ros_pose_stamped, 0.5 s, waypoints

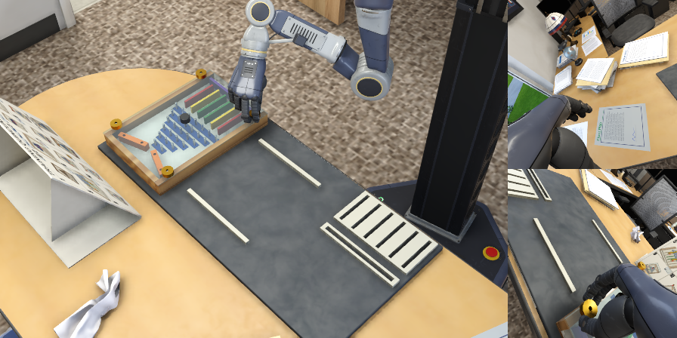R 272 -396 73, 0 0 -100, 95 31 0, 20, tips 16 29 125, 24 62 126, 6 64 126, -10 40 65, -21 39 59. L 371 335 413, 0 0 -100, -100 0 0, 96, tips 15 12 123, 21 -106 124, 4 -106 125, -13 -107 122, -28 -104 102. Base. Camera 1179 297 1189, -52 -40 -76, -58 82 -4
right_pose: {position: {x: 0.2720, y: -0.3959, z: 0.0725}, orientation: {x: 0.586, y: 0.811, z: -0.001, w: 0.002}}
right_gripper: {position: 0.0197}
right_thumb: {thumb_x: 0.0159, thumb_y: 0.0286, thumb_z: 0.1248}
right_index: {index_x: 0.0242, index_y: 0.0624, index_z: 0.1261}
right_middle: {middle_x: 0.0063, middle_y: 0.0642, middle_z: 0.1255}
right_ring: {ring_x: -0.0095, ring_y: 0.0403, ring_z: 0.0650}
right_little: {little_x: -0.0212, little_y: 0.0391, little_z: 0.0588}
left_pose: {position: {x: 0.3708, y: 0.3345, z: 0.4130}, orientation: {x: 0.707, y: -0.707, z: 0.000, w: 0.002}}
left_gripper: {position: 0.0960}
left_thumb: {thumb_x: 0.0150, thumb_y: 0.0120, thumb_z: 0.1231}
left_index: {index_x: 0.0211, index_y: -0.1056, index_z: 0.1242}
left_middle: {middle_x: 0.0040, middle_y: -0.1062, middle_z: 0.1253}
left_ring: {ring_x: -0.0125, ring_y: -0.1069, ring_z: 0.1215}
left_little: {little_x: -0.0281, little_y: -0.1044, little_z: 0.1022}
base: {forward: 0.0000, left: 0.0000, turn_left: 0.000}

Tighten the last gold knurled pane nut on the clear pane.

right_pose: {position: {x: 0.2711, y: -0.3957, z: 0.0714}, orientation: {x: 0.785, y: 0.620, z: 0.000, w: -0.003}}
right_gripper: {position: 0.0039}
right_thumb: {thumb_x: 0.0168, thumb_y: 0.0474, thumb_z: 0.1186}
right_index: {index_x: 0.0220, index_y: 0.0502, index_z: 0.1222}
right_middle: {middle_x: 0.0056, middle_y: 0.0556, middle_z: 0.1216}
right_ring: {ring_x: -0.0094, ring_y: 0.0402, ring_z: 0.0591}
right_little: {little_x: -0.0206, little_y: 0.0389, little_z: 0.0538}
left_pose: {position: {x: 0.3706, y: 0.3346, z: 0.4131}, orientation: {x: 0.707, y: -0.707, z: -0.001, w: 0.002}}
